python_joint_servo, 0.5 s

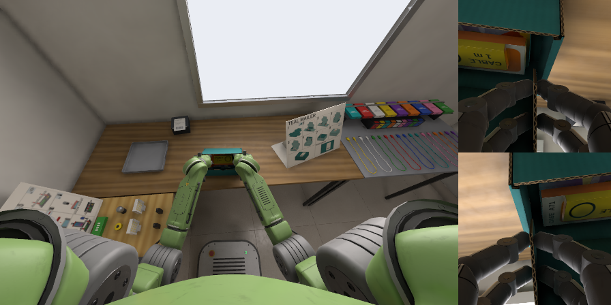R joints -21 -30 56 73 3 -69 -42, 561 -79 133, 68 0 -73, 6 100 6, 1, tips 19 -10 147, 18 7 147, -18 9 147, -18 -8 147. L joints -14 -26 44 85 9 -72 -49, 560 123 131, 68 0 -73, -7 100 -6, 0, tips 19 7 147, 18 -8 147, -18 -7 147, -18 8 146. Torso joints 779. Base. Camera 104 -1 835, 57 -1 -82, -2 -100 0
right.servo_j([-0.365, -0.516, 0.972, 1.275, 0.044, -1.208, -0.728])
right.gripper.move(0.001)
right.move_thumb(0.019, -0.010, 0.147)
right.move_index(0.018, 0.007, 0.147)
right.move_middle(-0.018, 0.009, 0.147)
right.move_ring(-0.018, -0.008, 0.147)
left.servo_j([-0.242, -0.452, 0.762, 1.481, 0.155, -1.254, -0.857])
left.gripper.move(0.000)
left.move_thumb(0.019, 0.007, 0.147)
left.move_index(0.018, -0.008, 0.147)
left.move_middle(-0.018, -0.007, 0.147)
left.move_ring(-0.018, 0.008, 0.146)
torso.move(0.779)
base.move(0.000, 0.000, 0.000)

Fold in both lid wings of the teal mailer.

right.servo_j([-0.365, -0.515, 0.971, 1.274, 0.043, -1.207, -0.729])
right.gripper.move(0.026)
right.move_thumb(0.019, -0.024, 0.146)
right.move_index(0.018, 0.021, 0.146)
right.move_middle(-0.018, 0.020, 0.147)
right.move_ring(-0.018, -0.020, 0.147)
left.servo_j([-0.243, -0.452, 0.762, 1.482, 0.154, -1.254, -0.856])
left.move_thumb(0.019, 0.000, 0.145)
left.move_index(0.018, 0.000, 0.143)
left.move_middle(-0.018, -0.001, 0.145)
left.move_ring(-0.018, 0.002, 0.144)
